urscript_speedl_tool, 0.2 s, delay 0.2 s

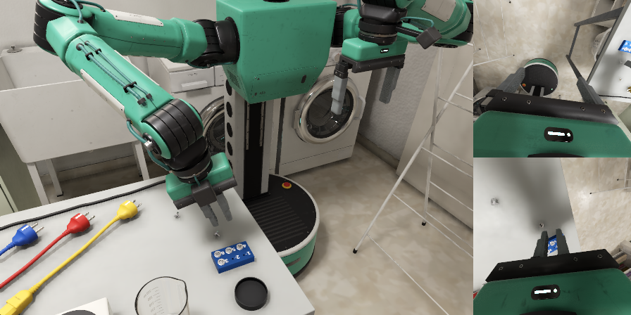R -31 447 454, 32 95 7, 92 -32 21, 17. L 247 280 602, 0 100 0, -92 0 -40, 110. Camera 507, 0 57 82, 100 0 0

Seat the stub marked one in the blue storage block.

speedl(in_tool([0.022, -0.018, 0.007, 0.23, -0.01, -0.94]), a=5) # right
rq_move(208) # right
speedl(in_tool([0.000, 0.000, 0.000, 0.00, 0.00, 0.00]), a=5) # left
rq_move(0) # left
